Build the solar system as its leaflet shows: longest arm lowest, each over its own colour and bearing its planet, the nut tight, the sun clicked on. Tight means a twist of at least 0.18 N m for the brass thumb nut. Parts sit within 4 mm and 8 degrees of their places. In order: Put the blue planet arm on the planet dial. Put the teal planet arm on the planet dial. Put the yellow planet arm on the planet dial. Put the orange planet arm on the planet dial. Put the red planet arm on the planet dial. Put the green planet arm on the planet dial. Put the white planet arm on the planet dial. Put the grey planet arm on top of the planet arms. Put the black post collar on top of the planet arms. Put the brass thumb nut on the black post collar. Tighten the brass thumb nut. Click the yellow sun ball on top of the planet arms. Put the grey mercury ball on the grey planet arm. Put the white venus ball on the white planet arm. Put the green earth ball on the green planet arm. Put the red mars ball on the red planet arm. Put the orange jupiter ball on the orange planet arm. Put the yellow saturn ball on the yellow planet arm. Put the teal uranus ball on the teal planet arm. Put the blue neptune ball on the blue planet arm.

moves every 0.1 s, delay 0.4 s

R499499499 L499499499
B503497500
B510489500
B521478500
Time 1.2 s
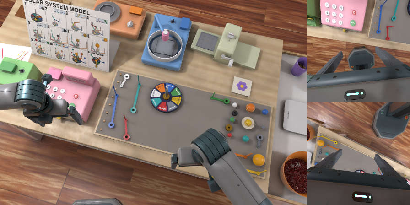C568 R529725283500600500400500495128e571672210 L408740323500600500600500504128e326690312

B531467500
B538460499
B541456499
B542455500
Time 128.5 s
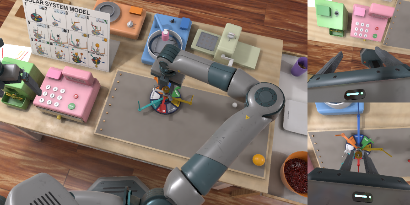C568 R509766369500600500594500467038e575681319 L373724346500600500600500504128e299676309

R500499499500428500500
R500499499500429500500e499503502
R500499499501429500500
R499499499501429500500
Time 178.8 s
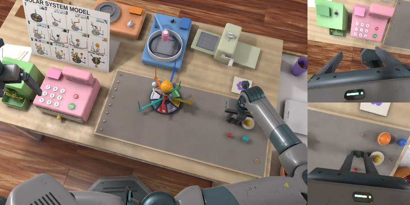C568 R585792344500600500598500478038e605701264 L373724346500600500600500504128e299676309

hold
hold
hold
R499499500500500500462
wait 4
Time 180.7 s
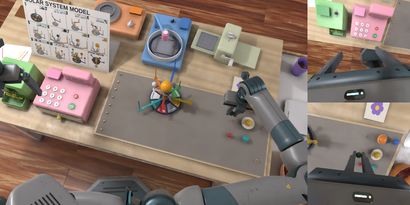C568 R578775347500600501597500477022e604699266 L373724346500600500600500504128e299676309

R432475536500503500500e469475560
R432480536500504501500e465478559
R436488535501504501500
R442496531501504501500
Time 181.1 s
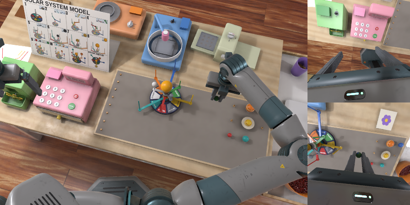C568 R558760359501600500596499473022e599691284 L373724346500600500600500504128e300676309

R458505522
R473510513
R488510506
hold
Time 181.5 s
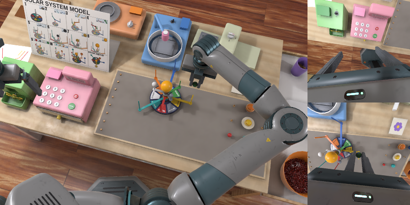C568 R535753371500600499595499469022e588683304 L373724346500600500600500504128e300676309

R499501500
hold
hold
R500500499
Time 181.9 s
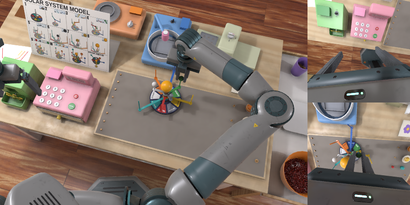C568 R524755377500600500594500467022e580683314 L373724346500600500600500504128e299676309

R500502499
R500504499
R500506499
R500506499
R500506499
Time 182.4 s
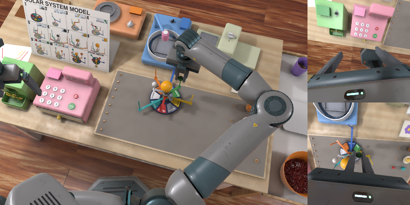C568 R523756378500600500594500467022e580683314 L373724346500600500600500504128e299676309

R500505499
R500505499
R500505499
R499505499
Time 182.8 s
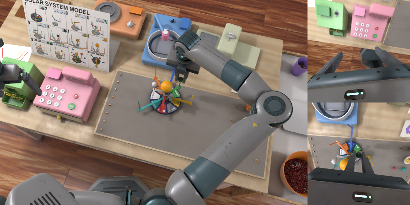C568 R523758378500600500594500467022e580684314 L373724346500600500600500504128e299676309

R499505499
R499505499
R500505499
hold
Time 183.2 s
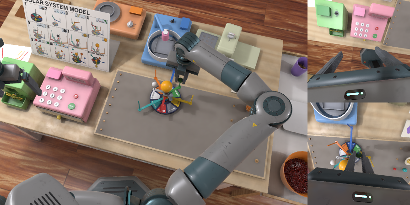C568 R524760378500600500594500467022e580685314 L373724346500600500600500504128e299676309

hold
R500499499
hold
hold
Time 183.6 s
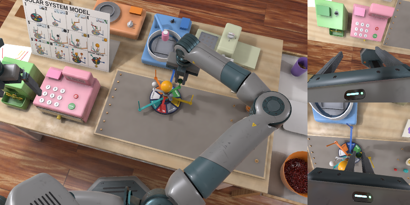C568 R523762378500600500594500467022e580686314 L373724346500600500600500504128e299676309

hold
R500499499500500500512
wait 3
R499499499
hold
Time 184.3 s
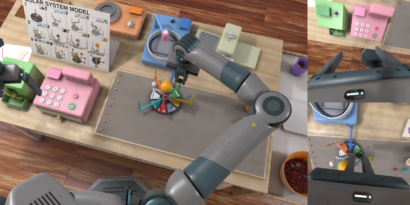C568 R523762378500600500594500467022e580686314 L373724346500600500600500504128e299676309

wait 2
R501486498
R503474496
R513466487500499500500
R525469474500498500500
R541482460500497499500
